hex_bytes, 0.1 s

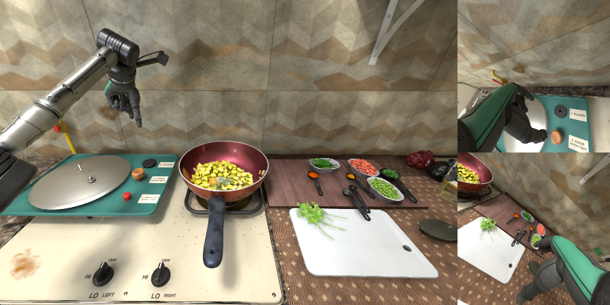R 451 235 245, 0 100 0, 0 0 100, 96, tips 15 -12 123, 21 106 124, 4 106 125, -13 107 122, -28 104 102. L -291 212 561, 0 100 -1, 62 0 -78, 46, tips 15 -6 125, 15 -88 126, 6 -44 75, -10 -40 66, -21 -39 59. Base. Head 0 24. Camera 463, 0 51 86, 100 0 0

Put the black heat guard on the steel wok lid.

8008008008008008000008008008008008008008008008008008008008008008007F57EE7FB800800800868800800800800800800800800800800800800800800800800800800800800
